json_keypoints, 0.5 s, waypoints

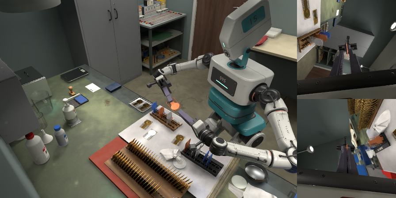R 463 -33 247, 19 98 -8, -42 0 -91, 1. L 463 84 245, 9 -99 -5, 42 0 91, 18. Base. Camera 914 749 942, -30 -74 -60, -92 40 -3
{"right": {"points": [440.6, -150.6, 257.0, 467.5, -33.2, 256.3, 458.8, -33.1, 237.5]}, "left": {"points": [451.7, 203.5, 250.8, 470.6, 84.1, 262.2, 454.8, 84.2, 228.2]}, "base": [0.0, 0.0, 0.000]}

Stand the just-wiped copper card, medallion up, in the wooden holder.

{"right": {"points": [440.6, -150.6, 257.3, 467.3, -33.2, 256.3, 459.0, -33.1, 238.1]}, "left": {"points": [452.1, 154.3, 251.0, 471.0, 34.8, 262.4, 455.2, 35.0, 228.5]}}
